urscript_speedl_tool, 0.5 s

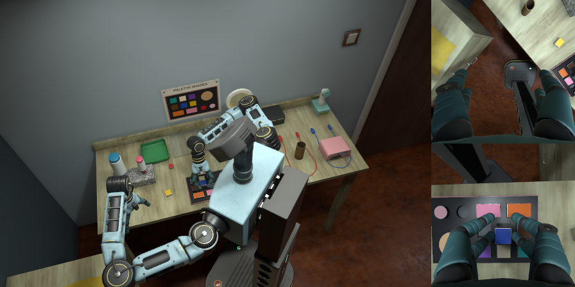R -134 1385 877, 9 92 -37, -98 1 -22, 26, tips 19 -21 131, 19 21 131, -19 22 131, -19 -22 131. L -387 1192 620, 0 100 0, 52 0 85, 112, tips 19 66 131, 19 -66 131, -19 -66 131, -19 66 131. Base. Camera 1440, -4 78 63, 100 5 0

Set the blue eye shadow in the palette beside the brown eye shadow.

speedl(in_tool([0.000, 0.000, 0.002, 0.00, 0.00, 0.00]), a=5) # right
rq_move(195) # right
set_thumb([0.000, 0.000, 0.000]) # right
set_index([0.000, 0.000, 0.000]) # right
set_middle([0.000, -0.002, -0.001]) # right
set_ring([0.000, 0.003, -0.001]) # right
speedl(in_tool([0.000, 0.000, 0.000, 0.00, 0.00, 0.00]), a=5) # left
rq_move(0) # left
set_thumb([0.000, 0.000, 0.000]) # left
set_index([0.000, 0.000, 0.000]) # left
set_middle([0.000, 0.000, 0.000]) # left
set_ring([0.000, 0.000, 0.000]) # left
set_base([0.000, 0.000, 0.000])
